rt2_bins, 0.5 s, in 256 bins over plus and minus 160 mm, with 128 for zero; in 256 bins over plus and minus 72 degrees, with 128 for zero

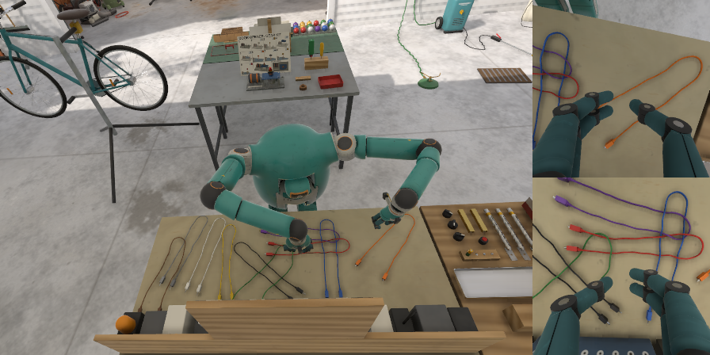R 419 -51 993, -22 6 -97, 2 100 6, 23, tips 0 -21 145, 12 19 146, -12 19 147. L 371 312 994, -22 -5 -97, -2 100 -5, 22, tips 0 20 145, 12 -19 146, -12 -19 146. Base. Camera 964 -150 2038, -67 1 -74, 13 99 -10

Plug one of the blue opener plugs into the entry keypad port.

0 128 128 128 128 128 128 210 128 128 128 128 128 128 128 128 128 128 128 128 128 128 128 211 128 128 128 128 128 128 128 128 128 130 130 144
